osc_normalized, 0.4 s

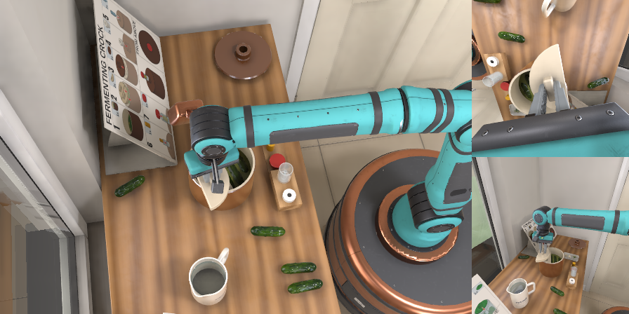R 723 65 995, 0 0 -100, 92 38 1, 16. Camera 711 583 2224, -3 -42 -91, -100 0 4

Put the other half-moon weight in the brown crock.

[-0.233, -0.379, -0.106, 0.005, 0.003, 0.156, 1.00]
